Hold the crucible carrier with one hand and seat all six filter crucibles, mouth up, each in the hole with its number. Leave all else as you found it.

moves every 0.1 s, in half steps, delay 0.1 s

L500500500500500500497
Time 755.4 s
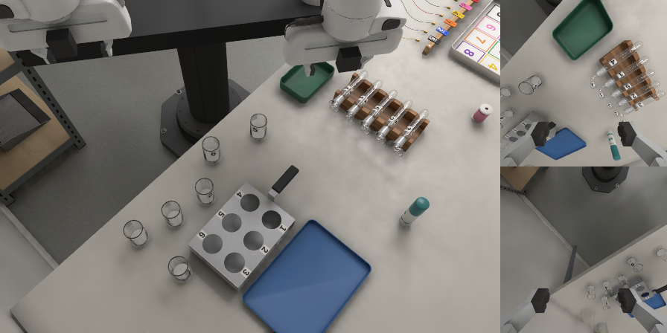C563 R428635372500600500598500517080e377544473 L541650379500600500599500517080e550547486

R515506499500492500500 L499502496503488507500
R537516499500480500495 L498504487504470519494
R558524497498472498500 L500506480507460526500
R568526497498466498492 L500504482509458528497
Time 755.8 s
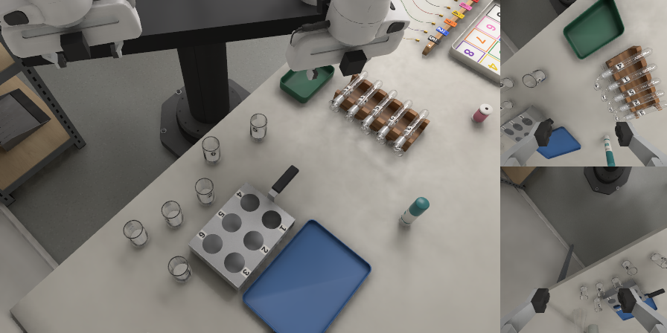C563 R434637372500600500596500527080e378544471 L541651377491600501594508532074e550547484

R572528498498462498500 L498504481507458528500
R572530498498462498497 L500506482507456528497
R571528500496464497500 L498506481507456528500
R572528498496464497500 L498506479507458528500
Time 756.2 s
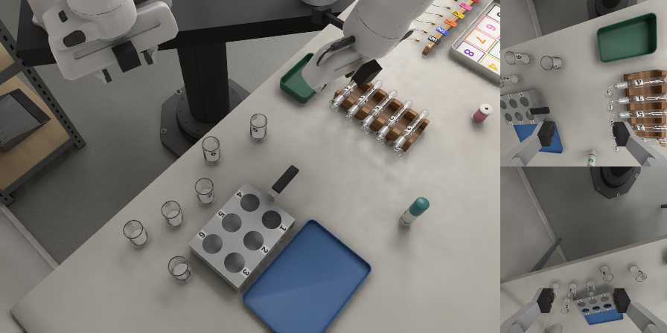C563 R450643371502600499585499553069e384546462 L540652373469595500575524562068e552548479

R574530498498464498500 L498508481507458528500
R572530498498464498495 L498510481507458528494
R572528498499464496500 L500508482507458528500
R572528498499464496497 L500508482507458528500
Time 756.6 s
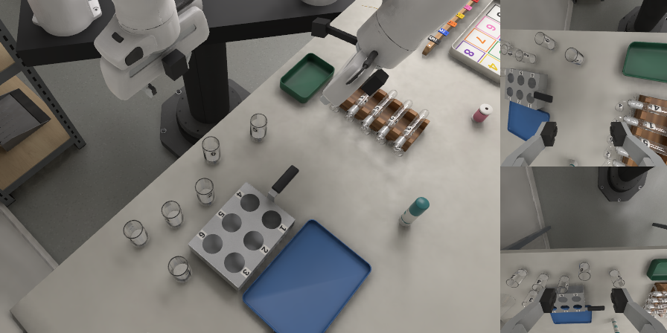C563 R466649371503600499566499575064e390549453 L539654369451587492544533584062e553550476

R572530498498464498500 L499510484507458528500
R572528498496462497497 L499512485507458528495
R572528498497462495500 L499512484507458528500
R572530498499464496497 L499514484507458528497
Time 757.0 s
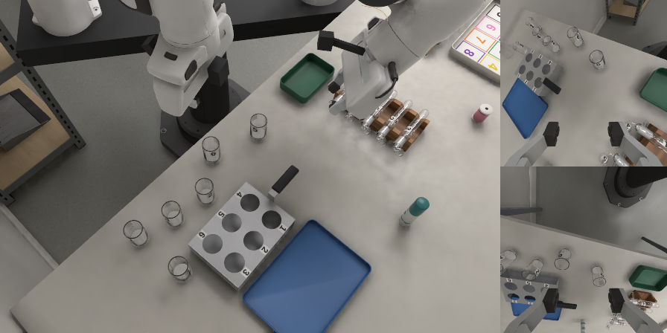C563 R482656370505600499541499591058e398554444 L539656365438575478507533594057e554551473

R570530497498464498500 L499514485507458528500
R571530500498464498497 L500514488507458528497
R567536499496464497500 L502516490507458528500
R562546498496464497500 L502516490507456528497
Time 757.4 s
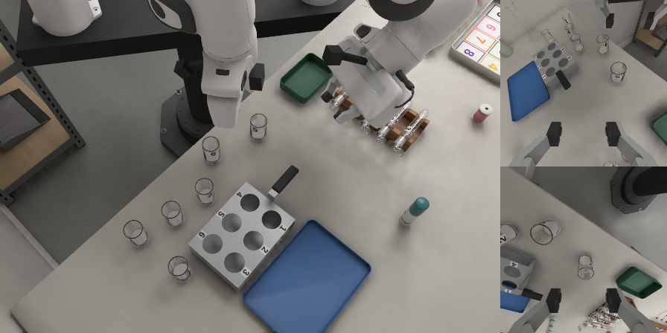C563 R498663370507600500514499599052e406561435 L539659362433563460469525592051e555552470

R547550499499468496500 L500516492507456526500
R529552500499476496500 L499518494507458526497
R511540496498486498500 L501518496507458528500
R504518499500494500497 L503518496507458528500
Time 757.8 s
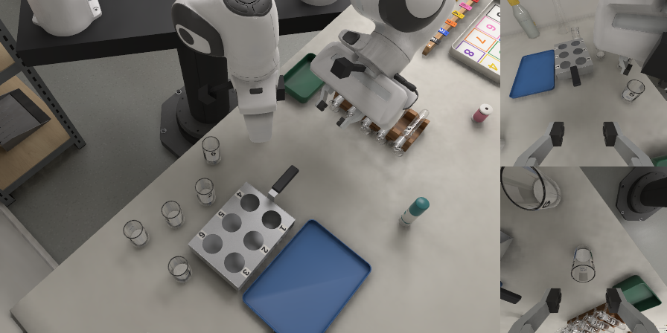C563 R506674370508600501492500600052e412570428 L539663360438552441436510576045e555553469

R500502500500500500497 L502514498504470519500
R498500500500502498497 L500506500500488508500
L500500500500498502500
hold
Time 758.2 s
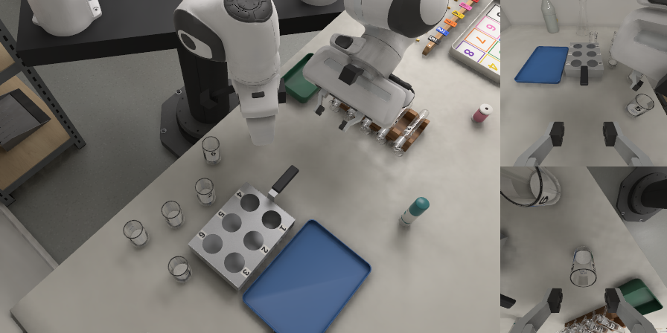C563 R507675370509600501491500600049e413571427 L540665360444547432423500564045e555554467

hold
hold
R500518500
R500536500
R498548502
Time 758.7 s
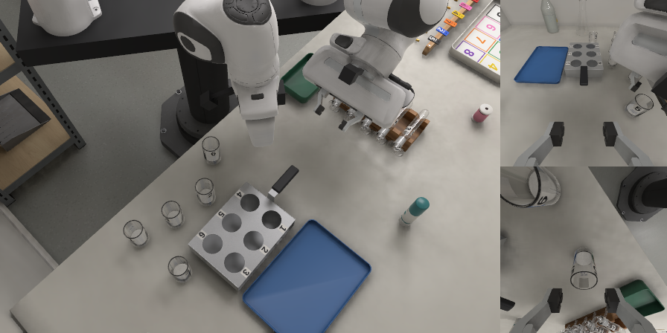C563 R507677370509600501491499600049e413572427 L540665360444547432423500564045e555554467

R498542500498500500500
R500524500
R502508500
hold
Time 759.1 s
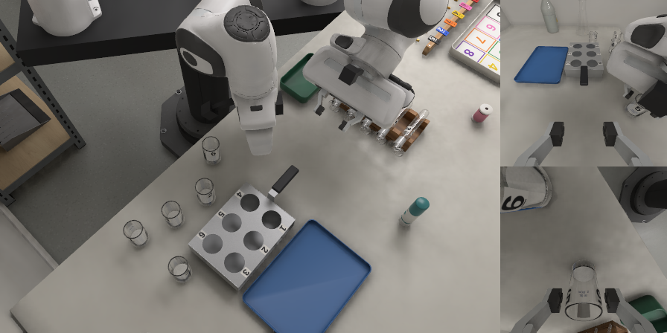C563 R506684370509600501491500600049e415575425 L540665360444547432423500564045e555554467

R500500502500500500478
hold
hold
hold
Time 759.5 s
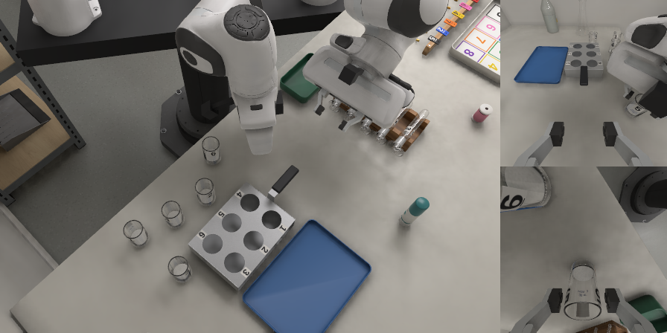C563 R506684370509600501491500600049e415575425 L540665360444547432423500564045e555554467

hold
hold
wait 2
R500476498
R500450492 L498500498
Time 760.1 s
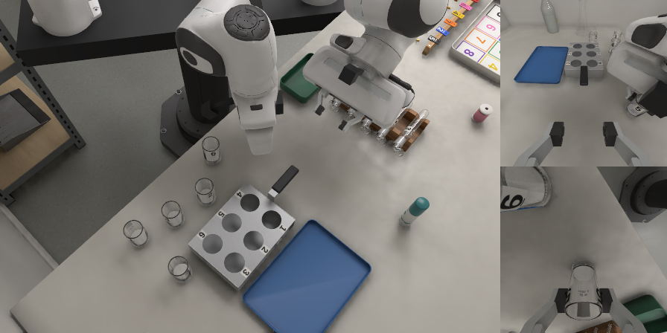C563 R506684370509600501491500600036e415575425 L540665360444547432423500564045e555554467

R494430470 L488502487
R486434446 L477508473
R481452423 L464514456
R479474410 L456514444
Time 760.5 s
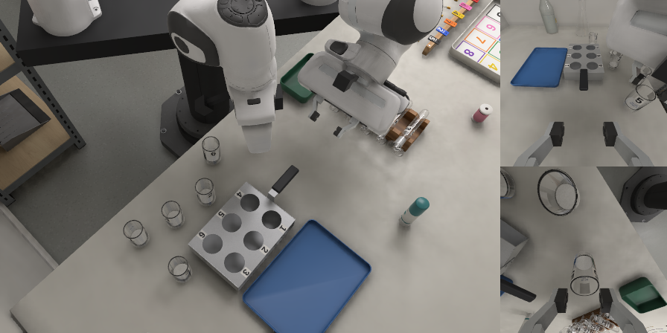C563 R505670361509600501491500600036e412571426 L536666356444547432423500564045e554555465

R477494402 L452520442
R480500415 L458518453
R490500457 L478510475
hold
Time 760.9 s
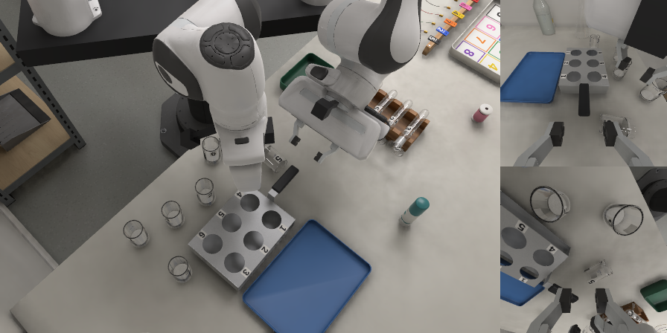C563 R500668342509600501491499600027e412578419 L527670345443547432423500564045e552561455

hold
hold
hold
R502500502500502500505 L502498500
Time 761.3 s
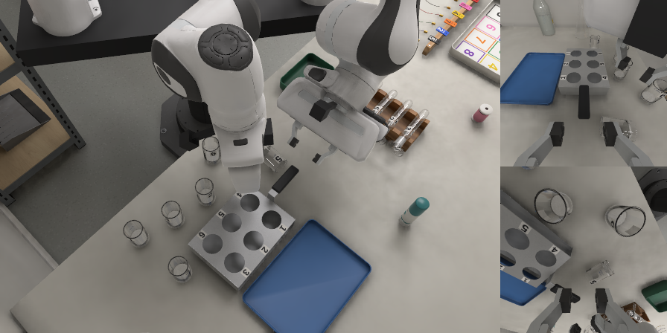C563 R500668343509600501491500600027e411579419 L527670345444547432423500564045e552562454

R507506505500514502500 L516488499
R512512511502528502510 L535476497
R517516518502534502500 L558464495
R513516515501534504515 L568456495
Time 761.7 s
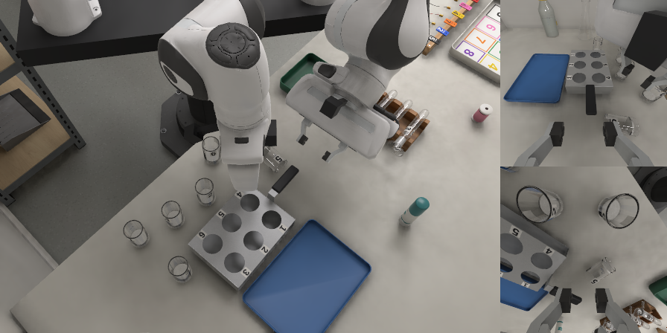C563 R502670345508600500506499600036e413579419 L532667344444547432423500564045e553560456

R515516515501532504500 L576450497
R518514514502534502505 L576452497
R515514515502534502500 L575452494
R515514515499532504505 L573452494
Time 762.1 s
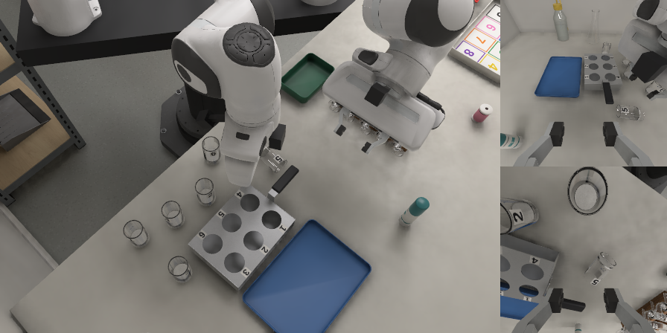C563 R505673348506600500532498595047e417581421 L549656343443547432423500564045e557557462

R515516515499532504500 L562460498
R517516516501532504505 L543470498
R515514515502534502500 L521486498
R515514515502534502505 L507496497
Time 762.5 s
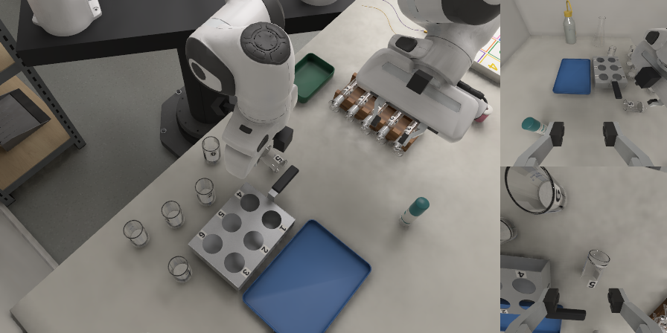C563 R509677351502600499555499583057e421583423 L561648343444547432423500564045e560555465

R515514515501532504500
R514514513501530504500
R508508510500518502500
R502502502
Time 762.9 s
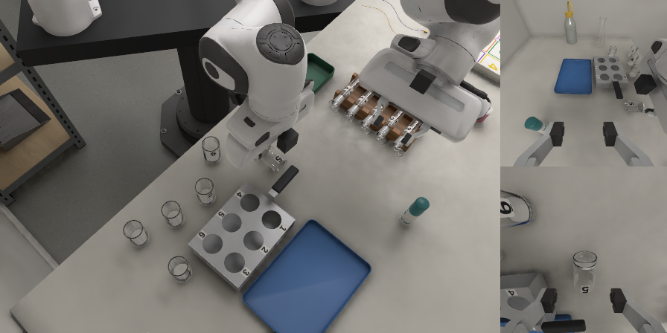C563 R512680354500600500574500567062e425585424 L561648342444547432423500564045e560555465

hold
hold
R500516498
R502530498
R502540500502498500500
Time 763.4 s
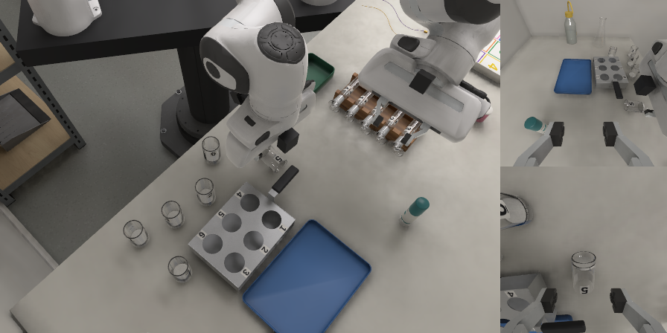C563 R512680354500600499574500567062e425586424 L561648342444547432423500564045e560555465

R502536500
R500536498
R498534500
R500520500
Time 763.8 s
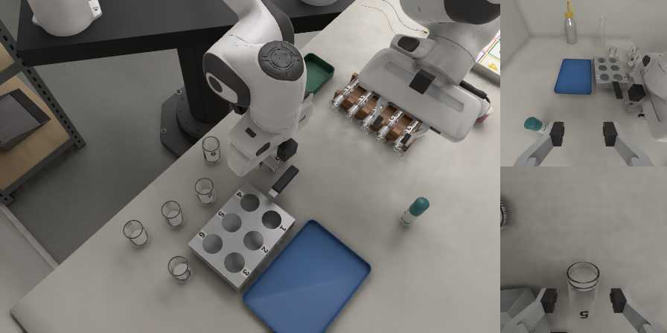C563 R512689354500600500574500568062e427590423 L561648342444547432423500564045e560555465

hold
hold
R500500500500500500465
hold
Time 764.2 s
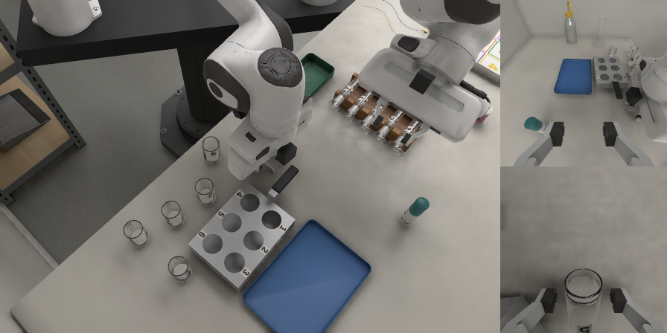C563 R512692354500600500574500568062e427591422 L561648342444547432423500564045e560555465

hold
hold
hold
hold
hold
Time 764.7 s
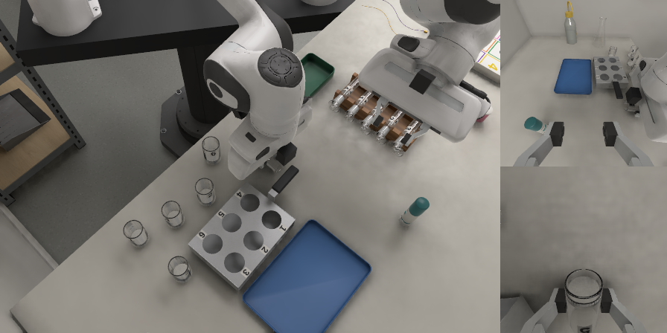C563 R512692354500600500574500568035e427592422 L561648342444547432423500564045e560555465

hold
hold
R500500500500500500490
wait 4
R498480500
R498462502500498500500
R498462502498486500500
R493482503500472500500
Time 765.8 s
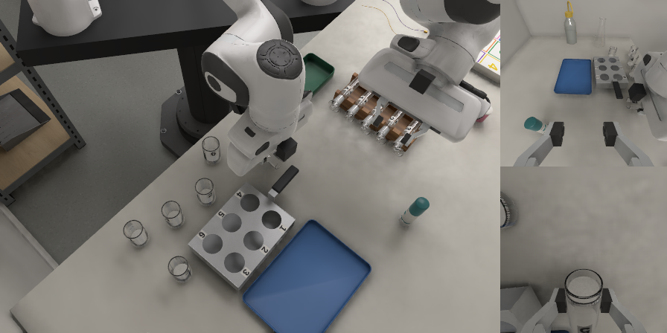C563 R512686354500600500572500569035e426589423 L561648342444547432423500564045e560555465

R489492504502466500500
R489492506500466500500
R489494506500466500500
R489498506500464500500
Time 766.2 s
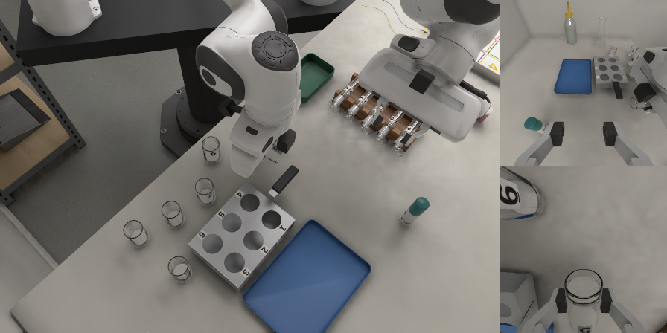C563 R510684355500600500551500586035e424586423 L561648342444547432423500564045e560555465

R487500504500464500500 L500500500
R487498506502466500500
R487498506502466500500
R485502505500464500500
